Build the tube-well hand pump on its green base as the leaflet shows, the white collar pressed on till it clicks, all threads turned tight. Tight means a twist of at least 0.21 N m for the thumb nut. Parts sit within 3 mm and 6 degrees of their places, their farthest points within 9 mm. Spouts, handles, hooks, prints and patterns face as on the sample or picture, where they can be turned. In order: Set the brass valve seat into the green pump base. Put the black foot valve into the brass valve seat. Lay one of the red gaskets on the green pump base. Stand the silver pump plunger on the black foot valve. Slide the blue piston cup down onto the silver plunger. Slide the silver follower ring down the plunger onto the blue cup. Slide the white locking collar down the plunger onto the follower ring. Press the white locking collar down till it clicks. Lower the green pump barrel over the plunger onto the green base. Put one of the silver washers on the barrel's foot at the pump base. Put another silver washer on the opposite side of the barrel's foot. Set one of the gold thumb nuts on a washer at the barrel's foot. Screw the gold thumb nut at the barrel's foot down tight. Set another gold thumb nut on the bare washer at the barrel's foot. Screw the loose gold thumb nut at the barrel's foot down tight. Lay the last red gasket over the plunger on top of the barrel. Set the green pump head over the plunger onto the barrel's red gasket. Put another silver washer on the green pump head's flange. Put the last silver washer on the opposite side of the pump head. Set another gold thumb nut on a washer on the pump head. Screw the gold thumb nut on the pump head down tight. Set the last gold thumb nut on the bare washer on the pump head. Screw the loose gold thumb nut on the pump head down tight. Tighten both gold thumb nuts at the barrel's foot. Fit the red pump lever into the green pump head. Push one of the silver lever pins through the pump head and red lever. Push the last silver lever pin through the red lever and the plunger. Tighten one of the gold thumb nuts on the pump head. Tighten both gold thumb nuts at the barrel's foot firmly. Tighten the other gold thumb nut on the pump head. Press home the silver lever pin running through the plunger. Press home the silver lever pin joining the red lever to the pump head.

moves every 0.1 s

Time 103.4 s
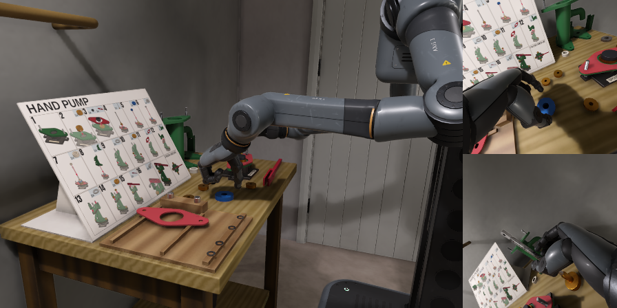C515 R507552534431502428428500569018t517530624i525565625m506564625r487540567e646539551 L495570449518594530593494464036t517489624i527419625m506456575r487459566e590516389

Rt500505500i499495500m500494500
Rt500505500i499495500m500494500
Rt500505500i499494500m500494500
Rt500505500i499494500m500499500
Rt500500499i499494500m500500499
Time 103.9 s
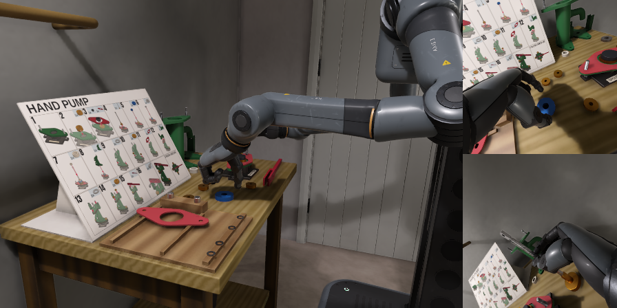C515 R507552534431502428428500569007t516534624i525558625m506558626r487540567e646539551 L495570449518594530593494464036t517489624i527419625m506456575r487459566e590516389

Rt501505498i500498499m500496498
Rt501511496i500495497m500493497r500500498
Rt502518494i500494496m500491496r500500497
Ri499492497
Rr500500497
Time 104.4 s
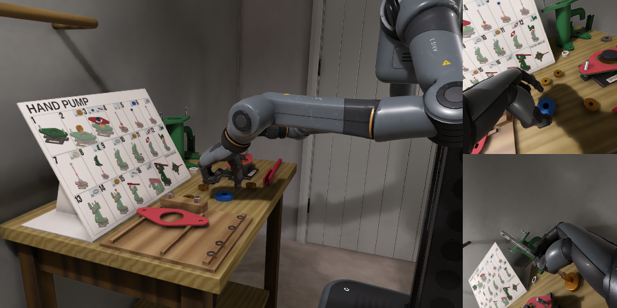C515 R507552534431502428428500569005t516536623i524557624m506557625r487540564e646539551 L495570449518594530593494464036t517489624i527419625m506456575r487459566e590516389

Rr500500497
hold
Rr500500497
R499498500
R497490499500498500500
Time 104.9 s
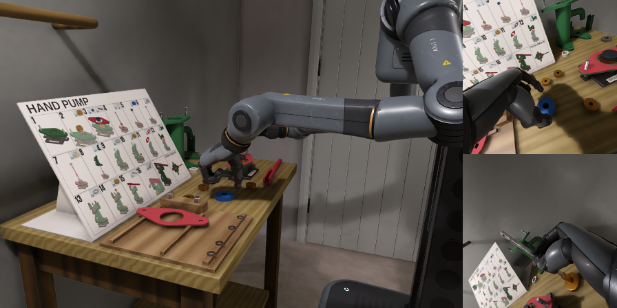C515 R507552534431502428428500569004t516536623i524557625m506557624r487540560e646539551 L495570449518594530593494464036t517489624i527419625m506456575r487459566e590516389

R493479496500496501500r500501498
R486468486500490501500
R482463475500484500500
R485464465500482500500r500501498
R491470459500481500500
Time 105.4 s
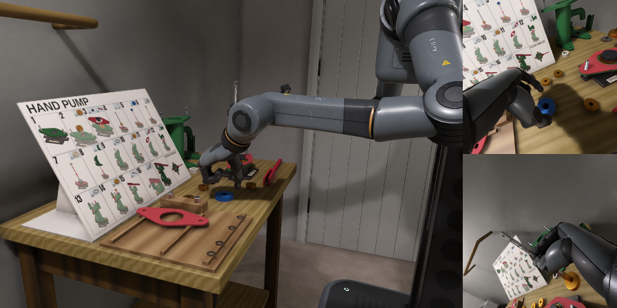C515 R501536522450502413413499550004t516536623i524556625m506557624r487542557e636538563 L495570449518594530593494464036t517489624i527419625m506456575r487459566e590516389

R499478454500481500500
R506486453500481500500
R511500461500483500500
R512510474500486500500
R508513489500492500500
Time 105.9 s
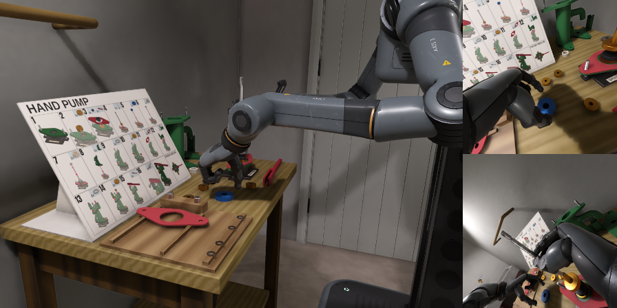C515 R505534502477502403403499523004t516536623i524556625m506556624r486542556e621529581 L495570449518594530593494464036t517489624i527419625m506456575r487459566e590516389

R503510498
hold
hold
hold
hold
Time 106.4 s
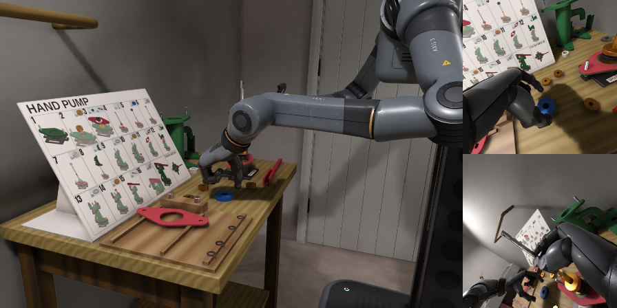C515 R505536502478502402402499522004t516536623i524556625m506556624r486542556e619527584 L495570449518594530593494464036t517489624i527419625m506456575r487459566e590516389

hold
R500501500
R499502500500499500500
R499503501500498501500
R499503502
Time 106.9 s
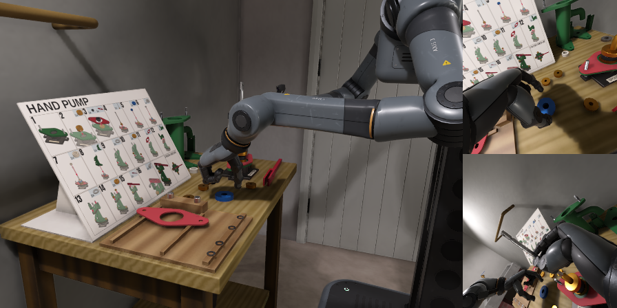C515 R505537502480502402402498520004t516536623i524556625m506556624r486542556e616524587 L495570449518594530593494464036t517489624i527419625m506456575r487459566e590516389

R499503502
R500503500
Rt504516495m500492497r500501500
hold
hold
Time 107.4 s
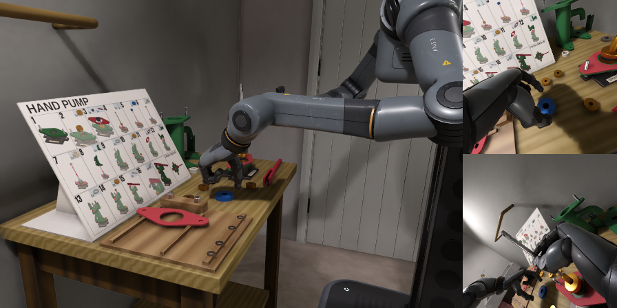C515 R505538503480502402402498520004t517536624i524556625m506556625r486543556e615523588 L495570449518594530593494464036t517489624i527419625m506456575r487459566e590516389

R500500500t501508497i500496498m500496498
Rt499500500i500499500m500500499r500499500
Rt499499500i500501500m500501500
Rt500499500i500502500m500502500
Rt500499500i500503500m500503500
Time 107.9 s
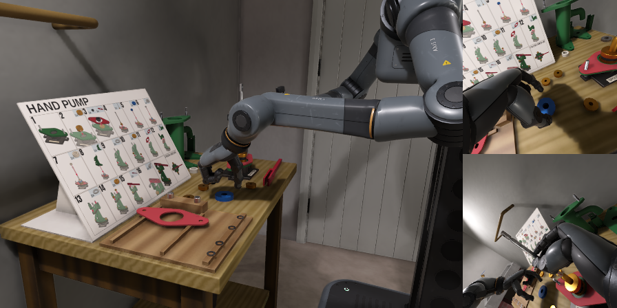C515 R505538503480502402402498520008t516533624i524558625m506558625r486542556e615523588 L495570449518594530593494464036t517489624i527419625m506456575r487459566e590516389

Rt500498500i500503500m500503500
Rt500492500i501509500m500509500r500499504
Rt500488500i501512500m500513500r500499505
Rt501491500m500511500r500499505
Rr500499506
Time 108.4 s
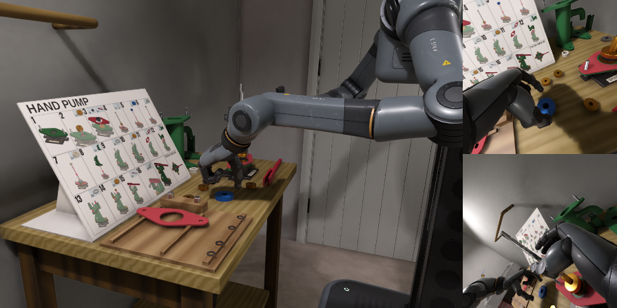C515 R505538503480502402402498520032t517522624i526571625m506571625r487541561e615523588 L495570449518594530593494464036t517489624i527419625m506456575r487459566e590516389

Rr500499505
Ri500501500
Rr500500502
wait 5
R501500503
R502500509
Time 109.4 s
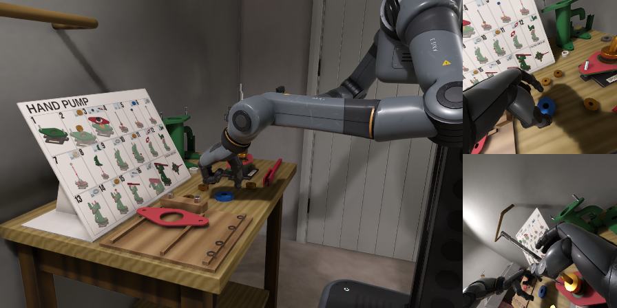C515 R505538503480502402402498520034t517522624i526572625m506572625r487540566e615523588 L495570449518594530593494464036t517489624i527419625m506456575r487459566e590516389

R503500516
R505500523
R506500527
R506500527
R504500520
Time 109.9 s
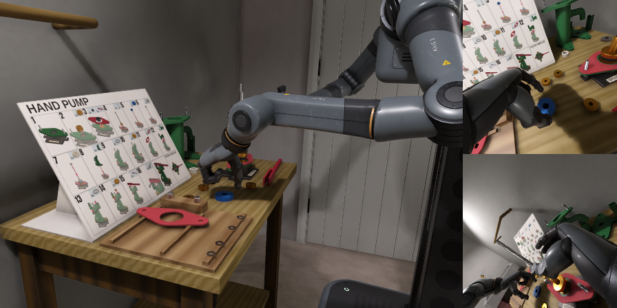C515 R507538515479502402402498521034t517522624i526572625m506572625r487540566e616514598 L495570449518594530593494464036t517489624i527419625m506456575r487459566e590516389

R502499510
hold
R500500499
hold
hold
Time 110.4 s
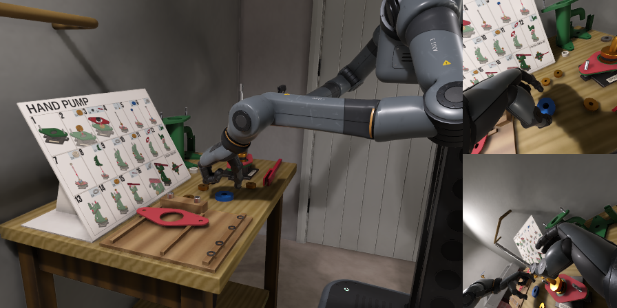C515 R508538518480502402402498520034t517522624i526572625m506572625r487540566e615512600 L495570449518594530593494464036t517489624i527419625m506456575r487459566e590516389

hold
L500509500
L500517499500501500500
L499518500
L499514500
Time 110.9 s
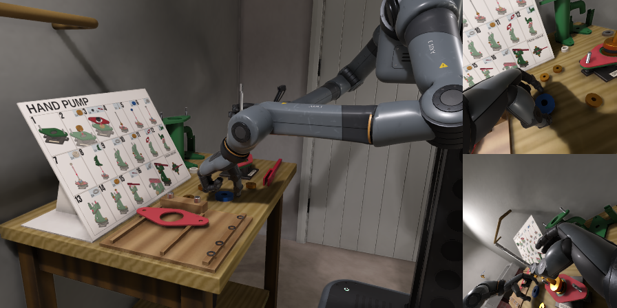C515 R508538518480502402402498520034t517522624i526572625m506572625r487540566e615512600 L495576449518594530593494463036t517489624i527419625m506456575r487459566e590518390

L501508500
hold
L501501500
L500501500
Lt500498500i500502500
Lt500496500i500504500
Lt500496500i500505500
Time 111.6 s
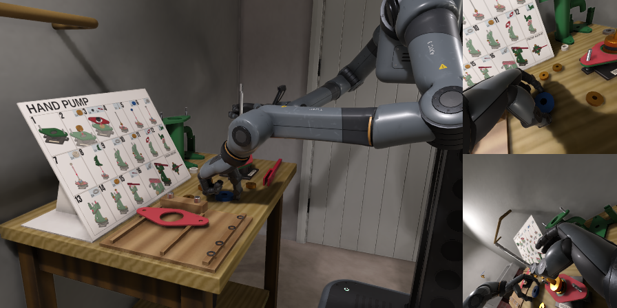C515 R508538518480502402402498520034t517522624i526572625m506572625r487540566e615512600 L495577449518594530593494463033t517487624i527419625m506456575r487459566e590518390

Lt500496500
Lt500497500i500505500
Lt500497500i500505500
Lt500497500i500506500
Lt500496500i500506500
Lt500496500i499506500
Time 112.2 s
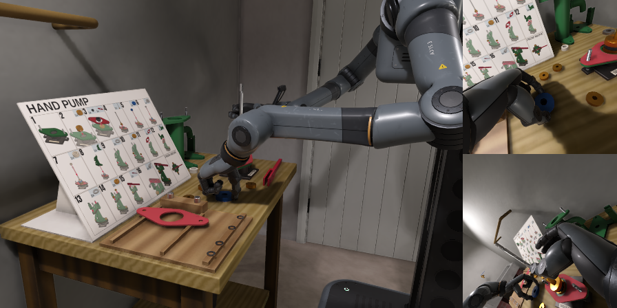C515 R508538518480502402402498520034t517522624i526572625m506572625r487540566e615512600 L495577449518594530593494463026t517482624i526425625m506456575r487459566e590518390

Lt500500499i500503500
Lt500496499i499506498m500500499r500500499
Lt500494499i499508498m500500497r500500497
Lt501493499
Lt501492499m500500497r500500497
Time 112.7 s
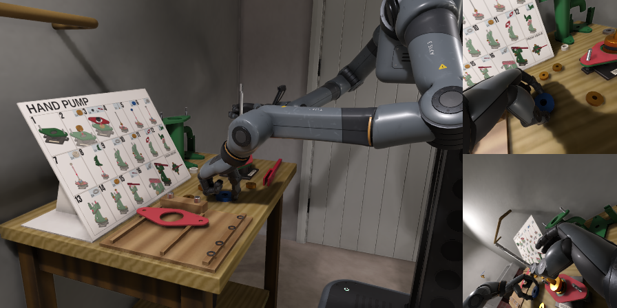C515 R508538518480502402402498520034t517522624i526572625m506572625r487540566e615512600 L495577449518594530593494463024t516482623i526427625m506456573r487459564e590518390

Lm500500497r500500497
Lm500500497
Lm500500497r500500497
hold
Lm500500497r500499498
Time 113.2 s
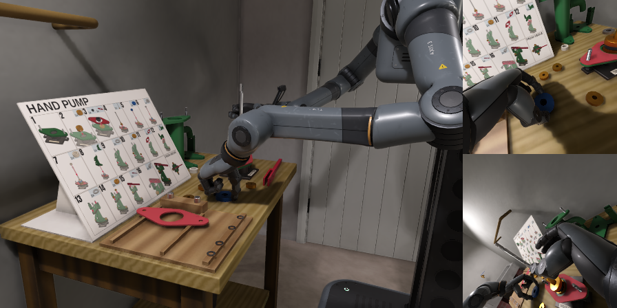C515 R508538518480502402402498520034t517522624i526572625m506572625r487540566e615512600 L495577449518594530593494463024t516481623i526427625m506456569r487459560e590518390

Re494491505
R500500499e489485508
Re488484508 Lt502494500m500500498r500499499
R500501500 Lt502495500m500500499
Lt502494499
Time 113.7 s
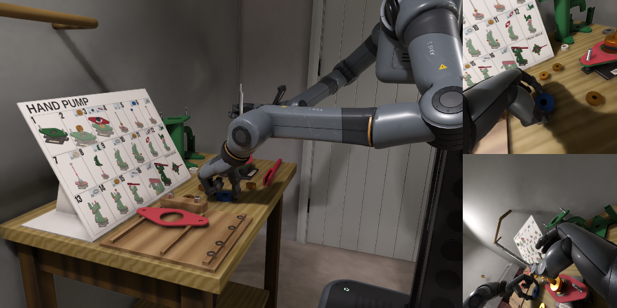C515 R508538518479502402402498521034t517522624i526572625m506572625r487540566e611506603 L495577449518594530593494463024t517482624i526427625m506456565r487458558e590518390

Lt501493499
hold
Li499507499
R500500500501500500500 L500500500
R500499505505499499500 L498492501
R500497511511497498500 L497481502499500500500t501494499i499506499
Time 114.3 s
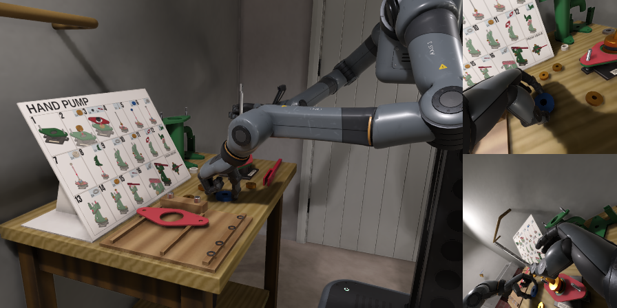C515 R508538518480505402402498520034t517522624i526572625m506572625r487540566e612506604 L495576449518594530593494463024t516482623i526427625m506456565r487458558e590518390

R499496515515496498500 L494467507496500501500t501496500i499504500m500500501r500501501
R498496516517496498500 L492457513494501501500m500500502
R497497516518496498500 L492452518494502501500r500501502
R495497516518496498500 L495451521494502501500m500500502
R493497515518496498500 L498452523495503501500i499506499
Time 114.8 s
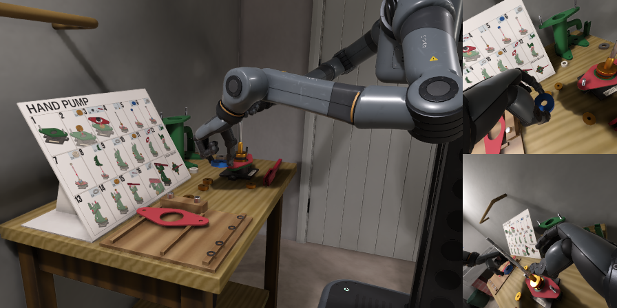C515 R507537527488535407401497512034t517522624i526572625m506572625r487540566e611494610 L491555456517596521592492462024t517482624i526427625m506456567r487459560e581514388

R492496514518495498500 L500453525495503501500t501494499
R491497514518495498500 L502453527495503500500t501492499i499508498m500500499
R490497514518496498500 L503455527495503500500t501491499m500500498r500499499
R491498514518496498500 L505456528496503500500r500499498
R491497514518496499500 L506456529497503500500m500500498
